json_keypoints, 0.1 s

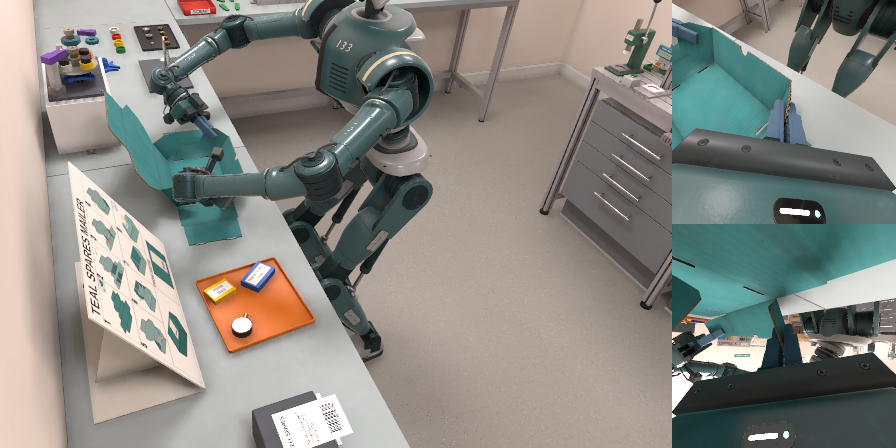R 417 -134 55, -55 63 -55, -60 -76 -27, 4. L 421 128 55, -59 -60 -55, -56 79 -26, 4. Base. Camera 641 1271 915, -32 -70 -64, -93 35 8
{"right": {"points": [483.4, -209.6, 120.9, 424.4, -125.0, 58.6, 410.2, -142.9, 52.1]}, "left": {"points": [491.3, 200.0, 120.4, 414.2, 137.6, 51.8, 427.5, 118.9, 58.0]}, "base": [0.0, 0.0, 0.000]}

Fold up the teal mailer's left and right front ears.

{"right": {"points": [465.5, -231.1, 110.5, 427.5, -135.2, 48.5, 411.1, -146.1, 44.9]}, "left": {"points": [474.6, 221.6, 109.9, 415.2, 139.6, 44.6, 431.1, 127.9, 47.9]}}
